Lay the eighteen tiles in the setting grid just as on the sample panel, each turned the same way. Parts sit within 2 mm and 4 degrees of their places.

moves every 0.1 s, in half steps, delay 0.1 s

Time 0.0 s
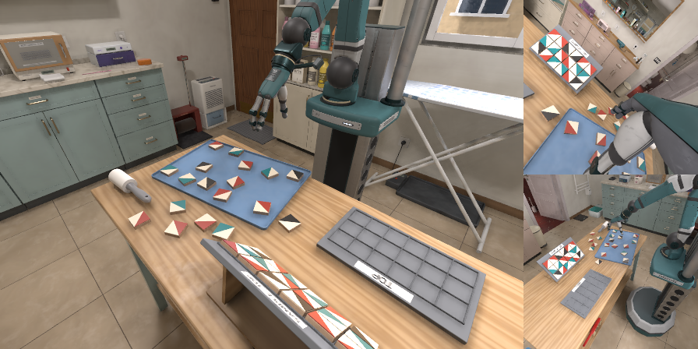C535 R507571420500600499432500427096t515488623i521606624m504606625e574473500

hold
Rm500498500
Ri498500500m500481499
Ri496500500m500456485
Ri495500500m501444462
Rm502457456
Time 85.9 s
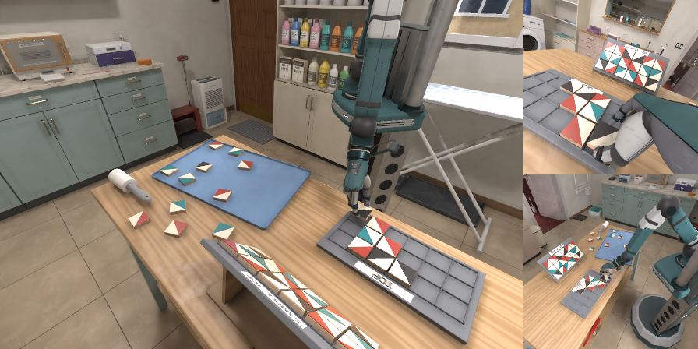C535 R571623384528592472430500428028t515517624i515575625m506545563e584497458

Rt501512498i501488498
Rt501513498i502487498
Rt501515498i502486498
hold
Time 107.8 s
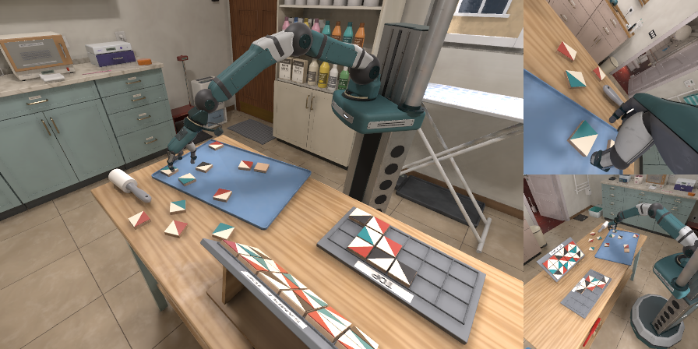C535 R429620436488598516423501437040t515509624i515584626m506544574e528529482

R500500500
hold
hold
hold
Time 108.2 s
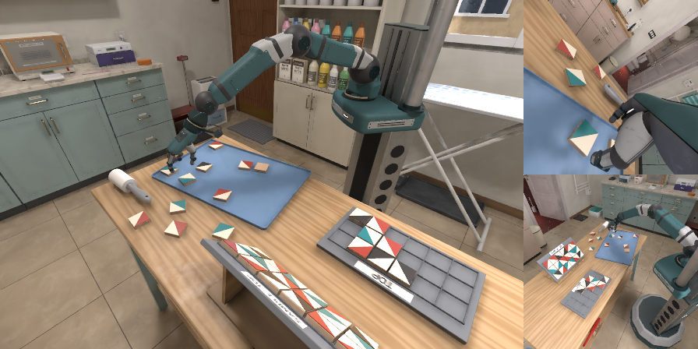C535 R429620436487598516423500437040t515509624i515584626m506544574e528529482

hold
R507518494
R512538489
R510552491
R505552497500500500500t500502500
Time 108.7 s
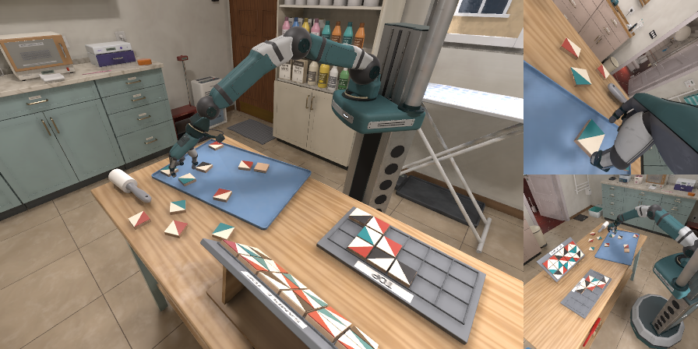C535 R431626435487598515423500436040t515509624i515584626m506544574e528532481

R501534498t500507500i500496500
R499512498500500500500t500506500
Rt500505500i500495500
R502500501502498501500t500503500i500495500
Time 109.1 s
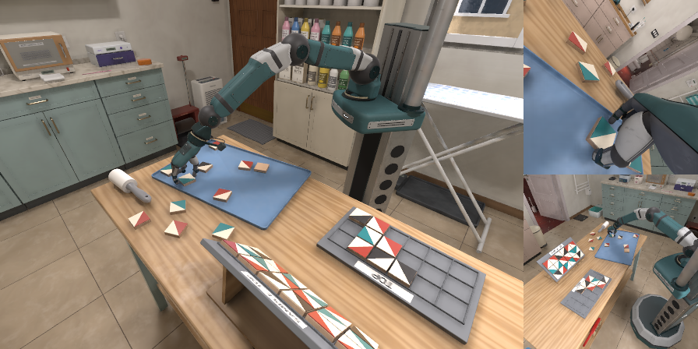C535 R431631434487598515423500436033t515515624i515581626m506544574e527535480

Rt501510499i501489499m500500499
R500500500t502523495i502477495m500500497
Rt502524495i502477495
R500498500500500500500t501520496i502481496m500500497
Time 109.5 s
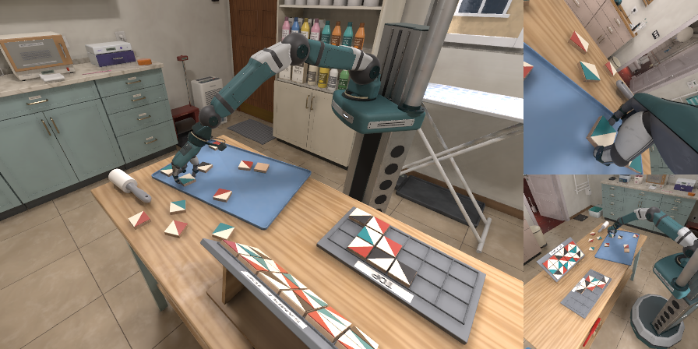C535 R431631434487598516424500435026t515519624i515576625m506544572e527535480

R500498500500502500500t500512498i501487498m500500497
R498498501493512496500t500508499i501491499m500500497
R497500503487522489500t500506499i500494499m500500497
R497500505482528488500t500505500i500495500m500500497
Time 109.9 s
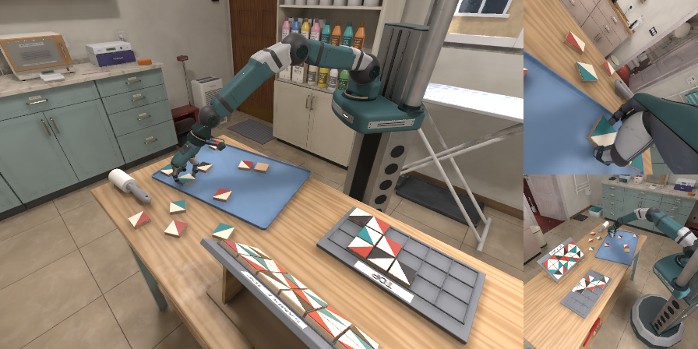C535 R431631434490599513420500440027t515518624i515576625m506544569e527535480

R499500504480530489500t500504500i500496500
R499498502480532489500t501503500i501497500
R497500503481530491500t501502500i501497500m500500502
R497500505480530493500i501498500m500500503
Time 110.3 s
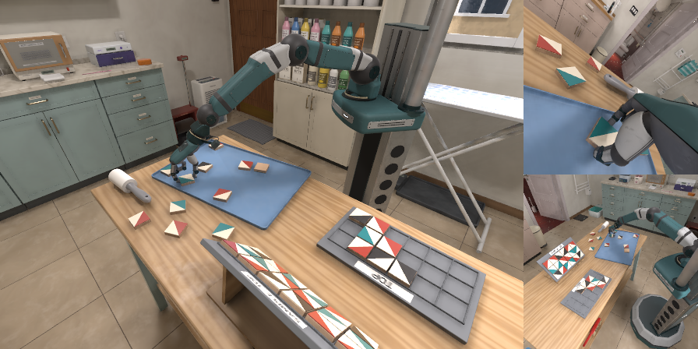C535 R431631435500600500409500459028t515517624i515577626m506544566e526535481

R500500506480532493500t500502500m500500504
R500500506478532493500t500502500
R500500506478530495500i499498500m500500502
R502500506479528497500t500501500m500500502
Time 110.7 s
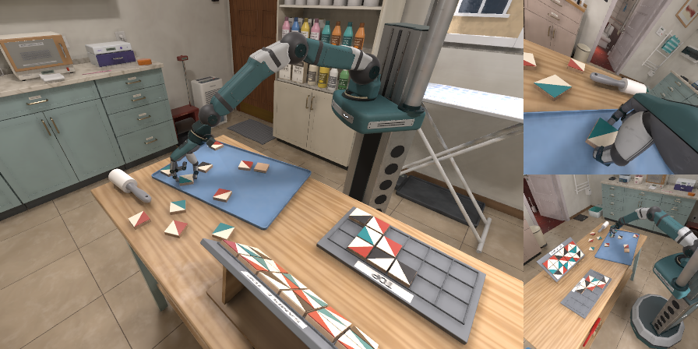C535 R431631435503599484402500481029t515517625i516577626m506544570e526534482

R501500504479526497500t501503499i500497499
R501500502487516499500t501509499i501491499
R501494502496506499500t501515497i502485497m500500497
R506468498t501522495i502479495
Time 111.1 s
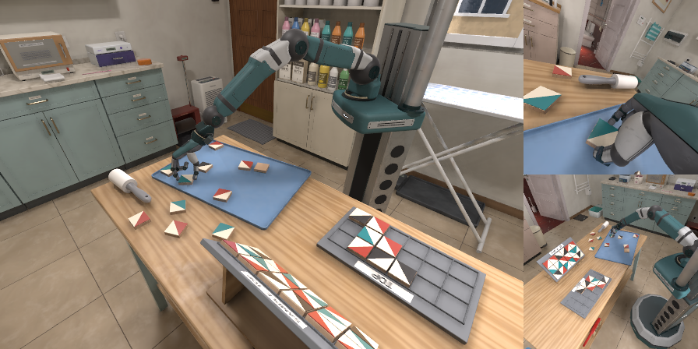C535 R431631435501596472400500496027t515518624i515576626m506544572e526532483

R517446494500498500500t501522495i502479495m500500497
R546446478501494498500m500500497
R574462466501490496500t501520496i502481496m500500497
R590480458501488496500t501518497i502482497m500500497
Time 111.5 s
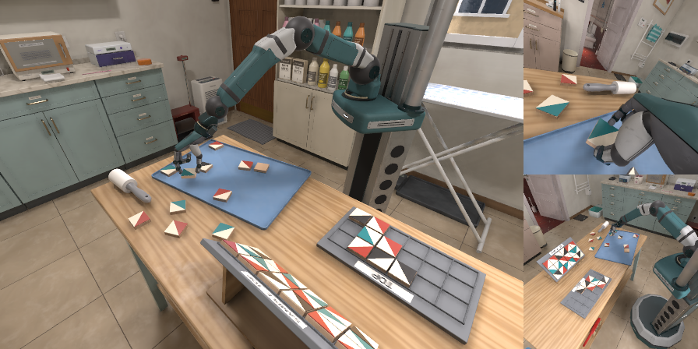C535 R437621432503596472400501494026t515518624i515575625m506544568e530524483

R597492454501488496500t502517497i502484497m500500497
R597498454501488496500t502515497i502485497m500500497
R597500454501486496500t501513498i501487498m500501498
R599500451501486496500t501512498i501488498
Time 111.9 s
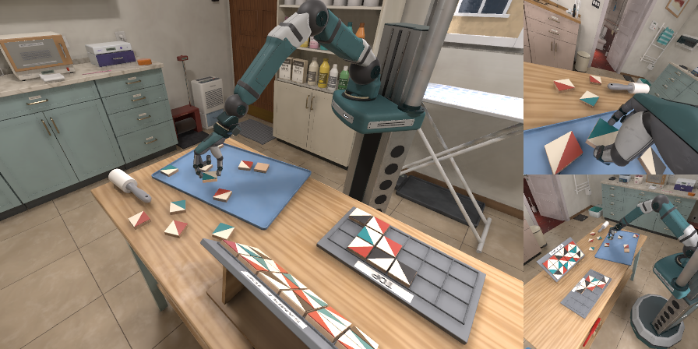C535 R458619423507596473401503485027t515518624i515576625m507544564e538513479

R599500451501486496500m500501499
R599500451501486496500i501489498
R597500452501484498500t500511498
R599500451501484498500
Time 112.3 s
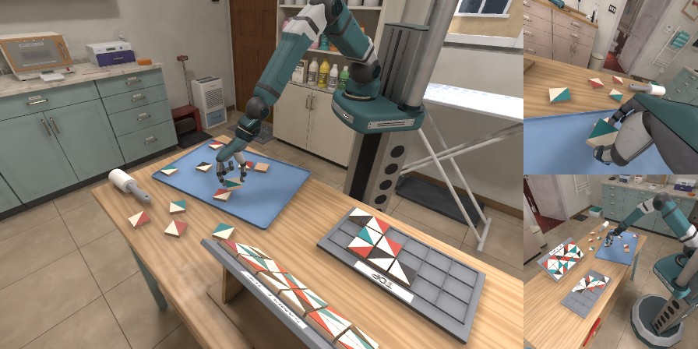C535 R478620413512596474403506474027t515518624i515576625m506545563e547506475

R599500451501484496500
R599500451501484496500t501514498i502486498
R599498451501482496500t501516497i502485497
R601500451501482496500
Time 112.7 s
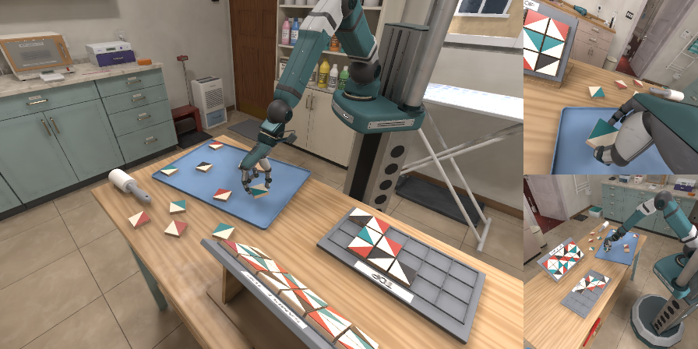C535 R499620404517596477407508463027t514518624i515576625m506545563e555502471

R599500451501482496500
R599500451501482496500
R601500453501480498500
R601498451501480498500
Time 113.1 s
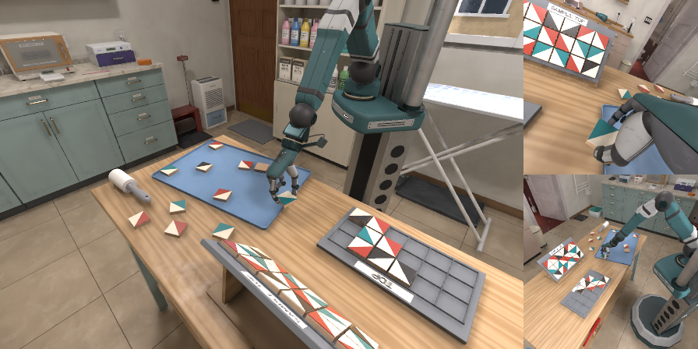C535 R520620394522595480413510451027t514518624i515575625m506545563e563499466

R599498451503482495500
R599500453503482495500
R601500453501480498500
R601500453501480498500
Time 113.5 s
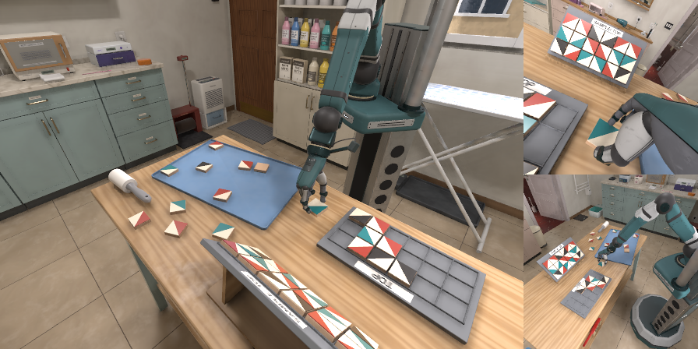C535 R540620384527595485422513439027t514518624i515575625m506545563e572498462

R597504454501482498500
R583512460501486498500
R562518469501490498500
R537514484499494498500
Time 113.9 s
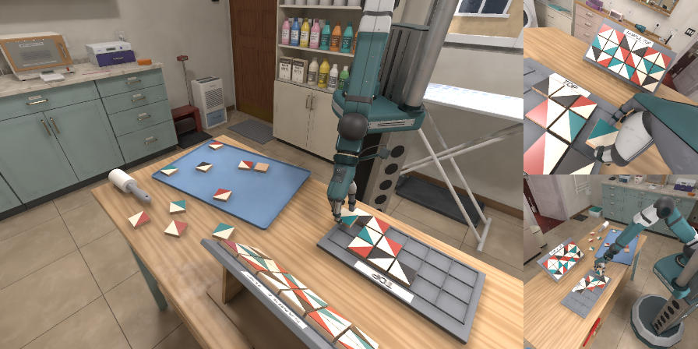C535 R558622376530595490430515430027t514518624i515575625m506545563e579500457

hold
R504498499500500500500
hold
hold
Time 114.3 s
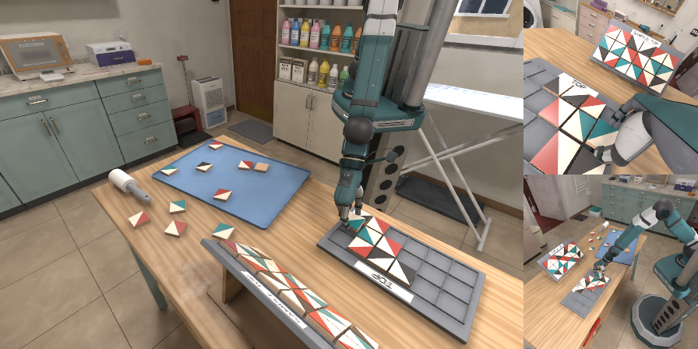C535 R561623374531595491431515429027t514518624i515575625m506545563e581501455

hold
hold
R499502502498502499500t502517497
R498508501498506499500
R498512501
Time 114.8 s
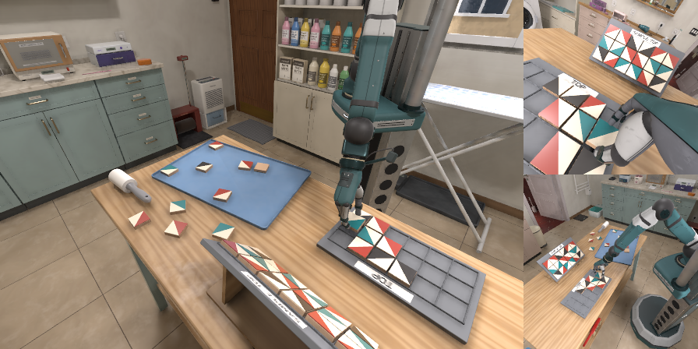C535 R561624374531594489430515430027t514518624i515575625m506545563e581502455

R498514501
R499514502
R500510500
R500506500
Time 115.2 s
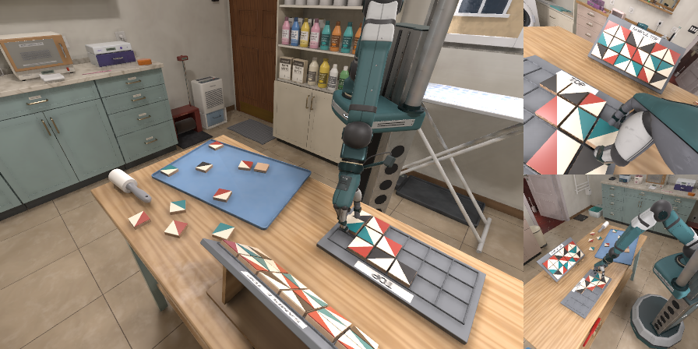C535 R561626374531594489430515431027t515518624i515575625m506545563e580503453

Rt501512498i501489498
R501498502t500504500i500496500
R500496500t500499500i500501500
R500496500t500497500i500503500
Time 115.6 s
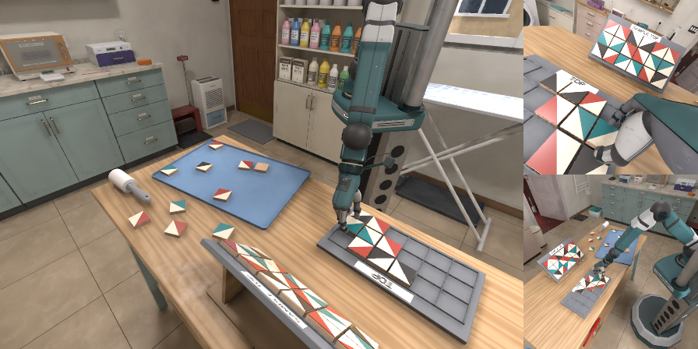C535 R561627374531594489430515431028t514517624i515576625m506545563e580503453

R500496500t500495500i500505500
Rt500493500i500506500m500499505
Rt501495500i500504500m500499506
Rm500500506
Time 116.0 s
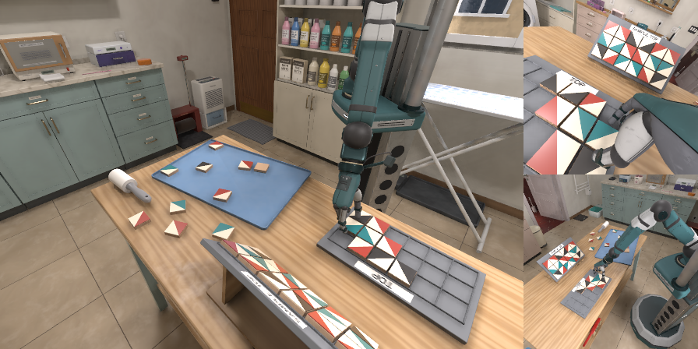C535 R561626374531594489430515431037t514511624i515582625m506544566e580503453

Rm500500506
R501494502500500500500t500498500i500502500m500500505
R496474507503496503500m500499504
R488456516506490507500t500499500
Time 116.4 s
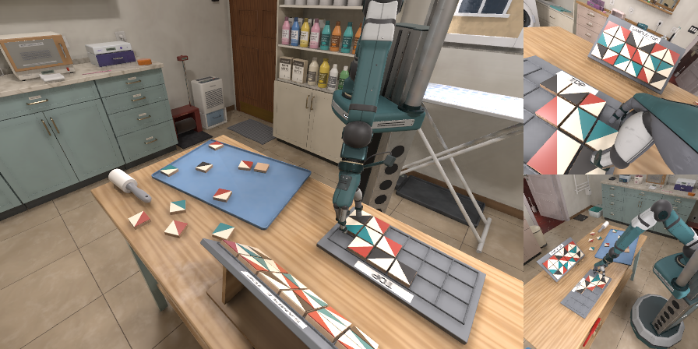C535 R561625375531594489430515430039t515510624i515583625m506544572e580503454

R474460534510480514500m500500501
R459474550511474520500m500500501
R453488558512470522500
R454494560512470522500
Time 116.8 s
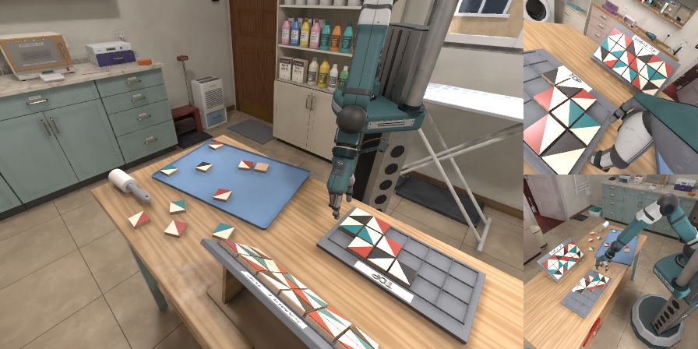C535 R553618385519598501442512420040t515509624i515584625m506543574e579496462

R454498560512470522500
R452498560510470522500
R452500562508472523500
R451500567509472525500
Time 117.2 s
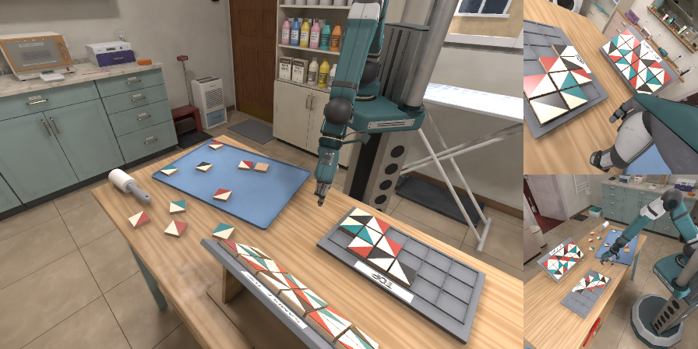C535 R544618396503599510456511411040t515509624i515584625m506543574e577493466

R448500569507472527500
R443500575505474528500
R440502580506478530500
R437502585504480532500
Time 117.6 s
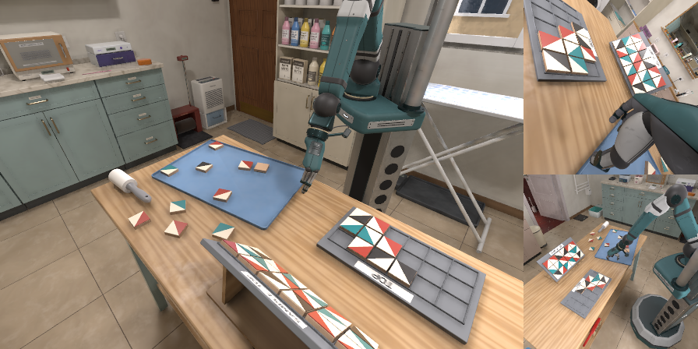C535 R533618411481597513473508404040t515509624i515584625m506543574e574490472

R434502588503484534500
R433502590503488534500
R431502592503494534500
R431504592503498534500
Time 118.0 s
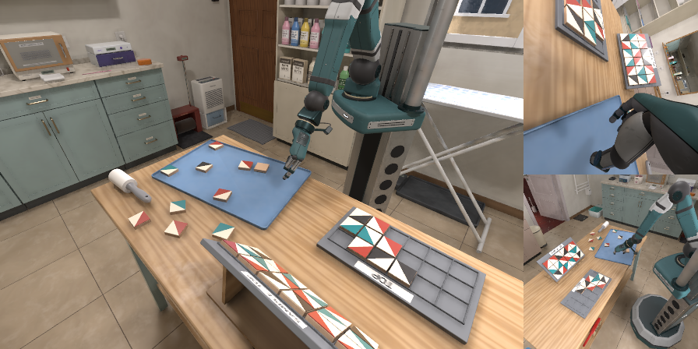C535 R519618429457589512482504402040t515509624i515584625m506543574e569488479

R429506593503502536500
R432506588503504534500
R441512575502506531500
R455516557502504524500
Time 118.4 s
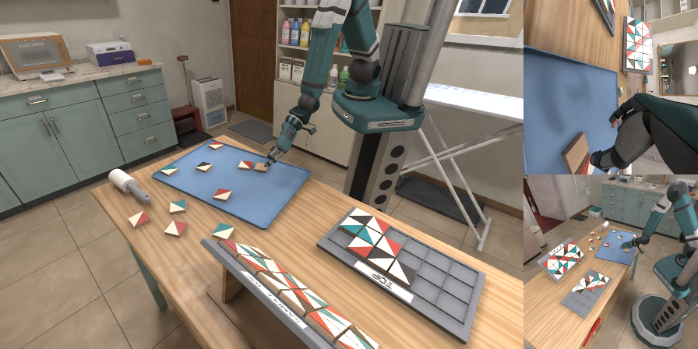C535 R504618447436576514480501402040t515509624i515584625m506543574e561490483

R474512536502502514500
hold
R497500505
R499502502500500500500
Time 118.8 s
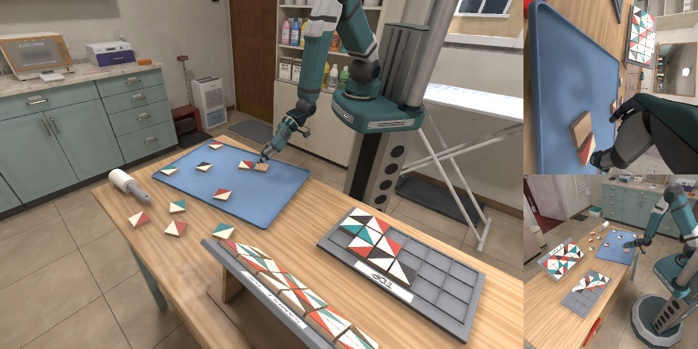C535 R500620453430570516478500402040t515509624i515584625m506543574e555494484

R498502501
hold
hold
R508518498499500498500
R513540495499500496500
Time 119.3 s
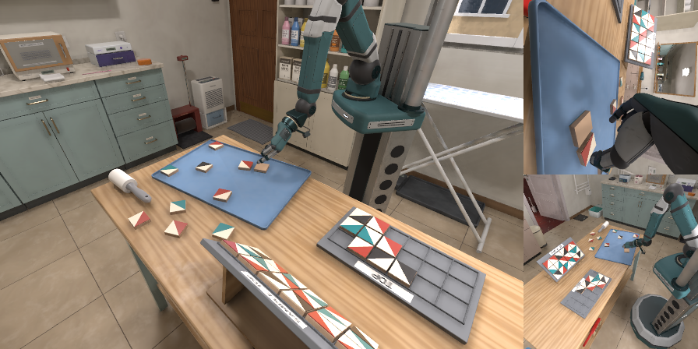C535 R500620453430570516478500402040t515509624i515584625m506543574e555494484

R511552495499500496500
R507550496i500499500
R504532499t500507500i500493500m500500499
R502512499t500505500i500495500m499500500
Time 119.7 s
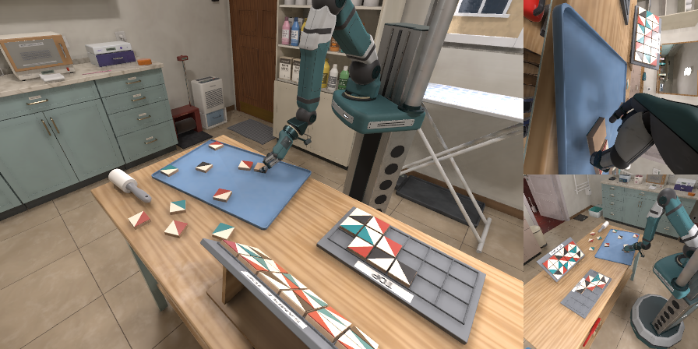C535 R502630452431571515478500402040t515509624i515584625m506543574e549502479

R500502500t500509500i500495500
R500500500501498502500t500503500i500495500m500500501
Rt500503500i500495500
Rt500499500i500499500
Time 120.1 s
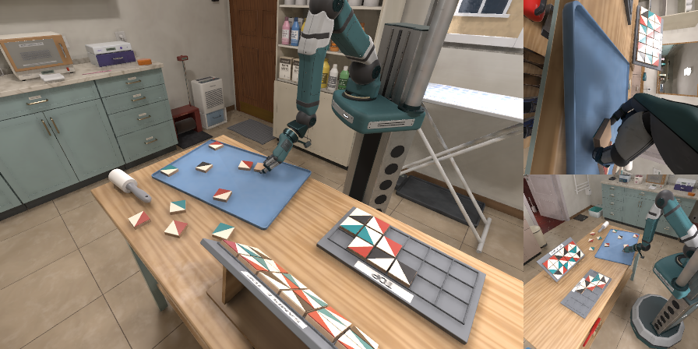C535 R502631452431571515479500402029t515516624i515578625m506543574e548503478

Rt501514498i502487498m500500498
Rt502528493i503474493m500500497
Rt503535489i504467489m500500497
R500498500t502531491i503471491m500500497
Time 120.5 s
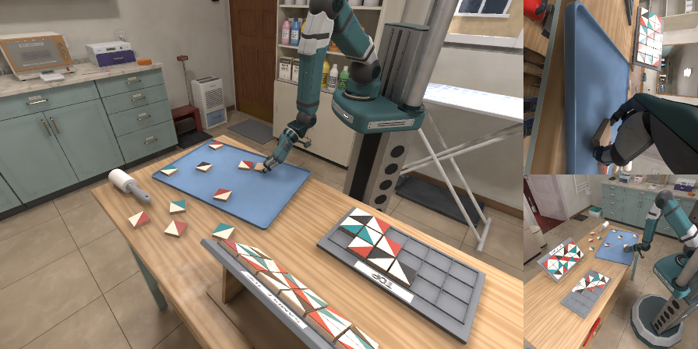C535 R502631452431571515479500402027t516518624i516575625m506543573e548504478

R500494500t502529492i504471492m500500497
R500476500t501524494i503475494m500500497
R500462500499502498500t501519496i502480496m500500497
R499464498496508486500t501514497i501485497m500500497
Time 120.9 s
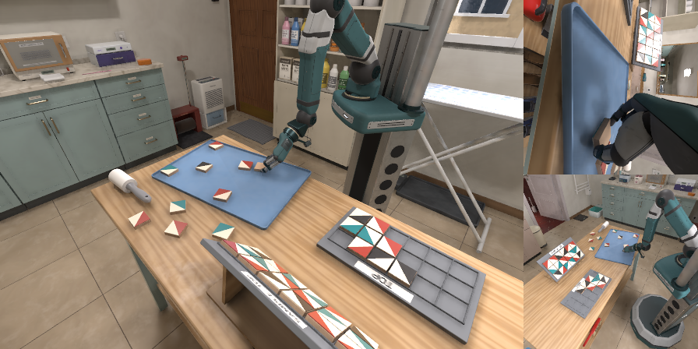C535 R502628452431571515479500402026t515519624i515575625m506543569e551499480

R497476497494516477500t500510498i501488498m500500497
R495484495492520471500t500508499i501491499m500500497
R495486495490522471500m500500497
R495486497491524473500t500513498i501488498m500501498
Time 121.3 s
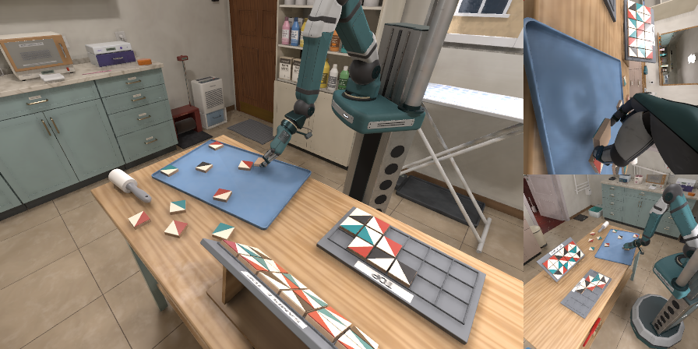C535 R502624452443580518470500405027t515517624i515576625m506544566e555494483

R495488495489524474500t501516497i502485497m500501498
R495490495490524476500m500501499
R495490495488526476500t501516497
R497490495488528478500t501517497i502484497
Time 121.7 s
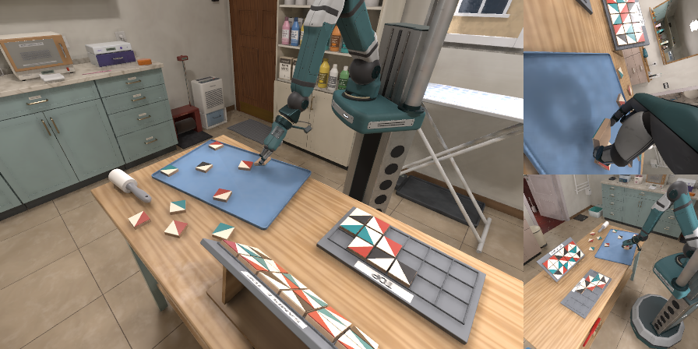C535 R501622451463591519454500411027t515518624i515575625m506545563e558491486

R497492495486528479500t501518497
R497494495487528481500
R495494495485528483500
R497494497486528485500
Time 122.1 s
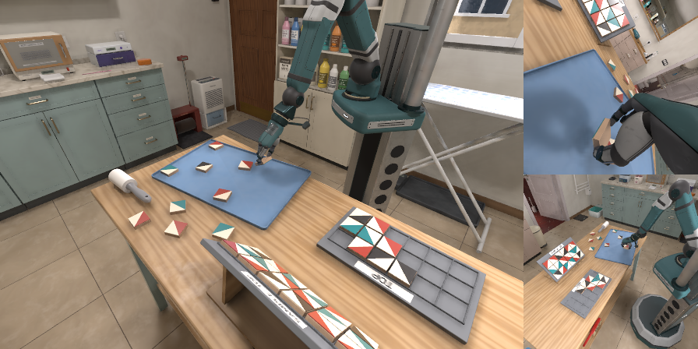C535 R501621450482597515437500423027t515518624i515575625m506545563e559490487

R497494497484530486500t501516497
R497496497484530486500
R497496497484530488500t501515498i501485498
R497498497482530488500
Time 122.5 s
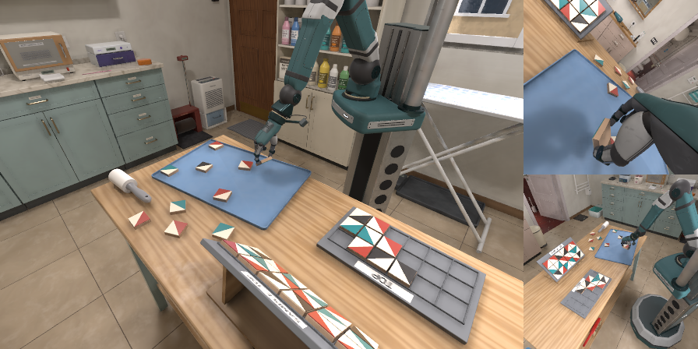C535 R501620448495600506421500438027t515518624i515575625m506545563e559489488

R499498498480530489500
R499498498481530491500t501513498i502487498
R499498498481528491500t500510498i501490498
R499500498480528493500t500508499i501492499
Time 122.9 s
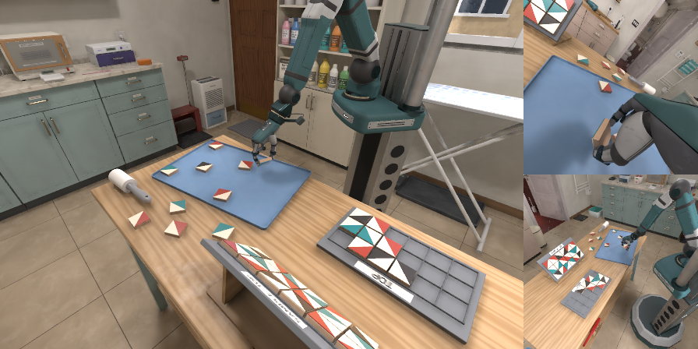C535 R501619447504600492410500457027t515518625i515575626m506545563e559489489

R501500498478528493500t500507499i500494499
R501500498478528493500t501510499i501492499m500500501
R501500498478528493500t501511498i501490498
R501502498476528496500t501512498i501489498m500501500
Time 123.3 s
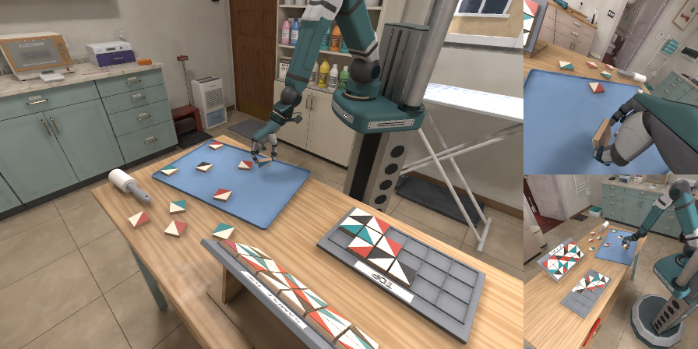C535 R501619446505597476403500477028t515517625i515576626m506545563e558490488

R501502496475526498500m500500499
R503502495473526499500t501514498i501488498
R503502495473524499500t501515498i501486498
R505504497471522501500
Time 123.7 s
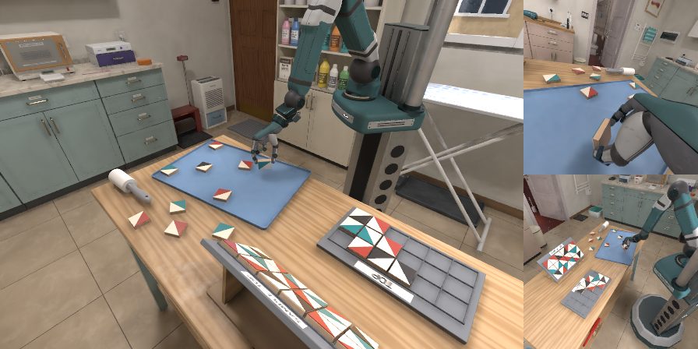C535 R502619444500589455400500499028t515518624i515575625m506545563e556492487

R505504495469522502500t501514498i502487498
R505504495469520502500t501512498i502488498
R503506495468518504500t501510498i502490498
R502506493467516507500t500509499i501491499
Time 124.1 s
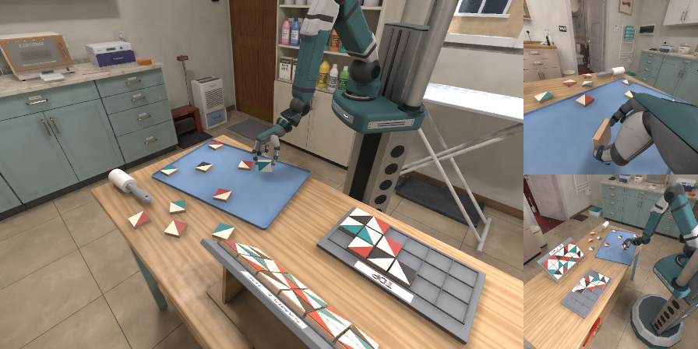C535 R502620442492579439401500513027t515518625i515576626m506545563e553495485

R504508493467514507500t501509499
R504508493467512507500t501512498i501489498
R504510493465512509500t501513498i501487498
R504512493463510510500i501488498
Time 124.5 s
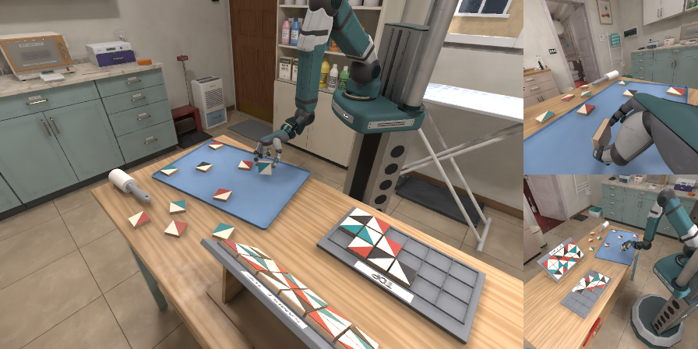C535 R502620440481561423403500524028t515517625i515576626m506545563e547503480

R504514493465508509500t501512498i501489498
R503516497466506511500
R502516501468506511500t501511498i501490498
R501510502479504508500
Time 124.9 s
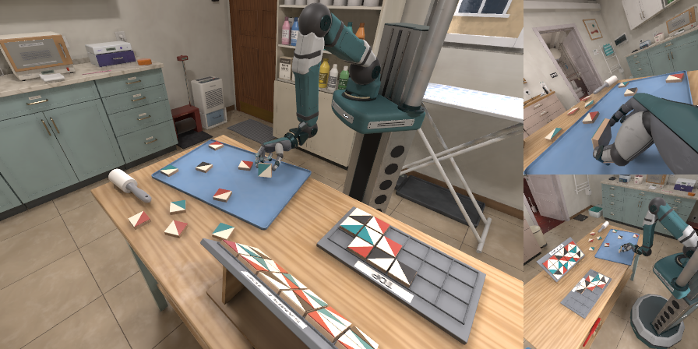C535 R503622439473538412405500530027t515518624i515575625m506545563e539517474

hold
Rt501514498i502487498
R500500500t501516498i502485498
Rt501516497
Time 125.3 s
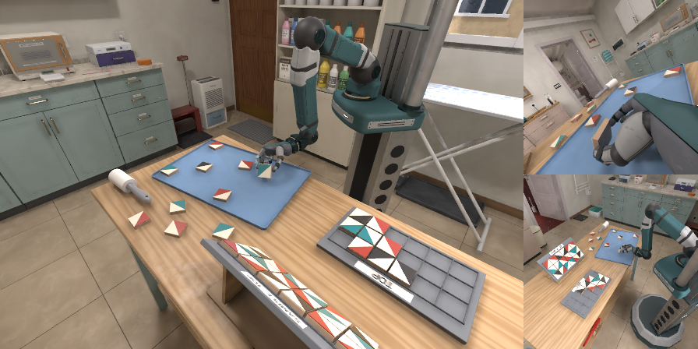C535 R503623439470529409405500531027t515518624i515575625m506545563e536524472

hold
Rt501513498i502487498
Rt500510498i501489498
Rt499491502i499510502m500499508
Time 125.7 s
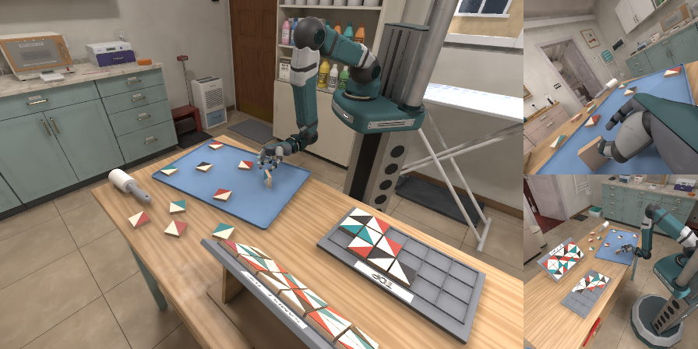C535 R503623439470529409405500531009t516530623i516563624m506545563e536524472

hold
hold
Rm500500506
hold
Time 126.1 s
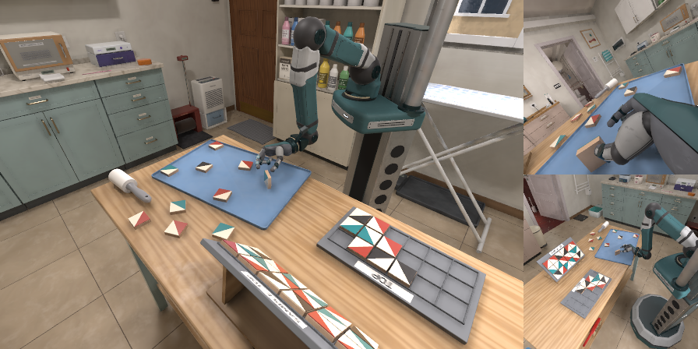C535 R503623439470529409405500531023t515520625i515574626m506544570e536524472

Rm500500502
R500494500504500499500m500500501
R500480500510498497500
R501472496517496495500
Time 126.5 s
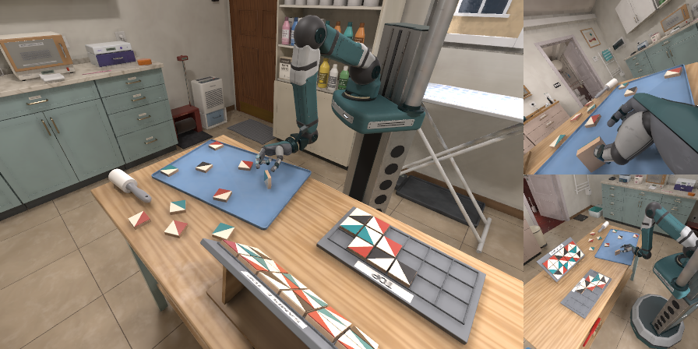C535 R503622439471532410405499531024t515520625i515574626m506543574e538520473

R500474494528492495500
R499480490534490495500t500506500i500493500
R499482488536488495500
R500484485536486495500t500506500
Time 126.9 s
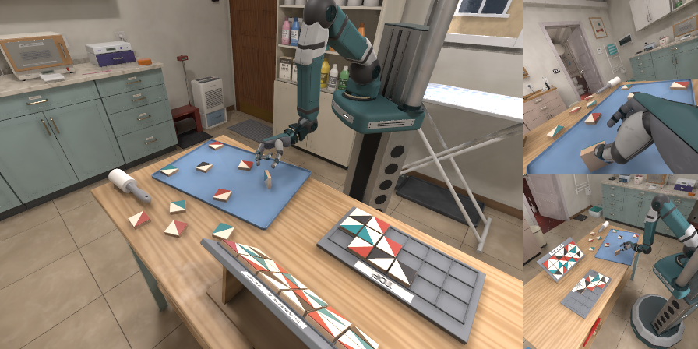C535 R503618437477550416403497525020t515522625i515571626m506543574e543509476

R500488484536484497500t501507498i501492498m500500499
R500490484535482499500t500501500i500499500m500501500
R500492484533480500500i500501500
R500494484533478502500m500500501
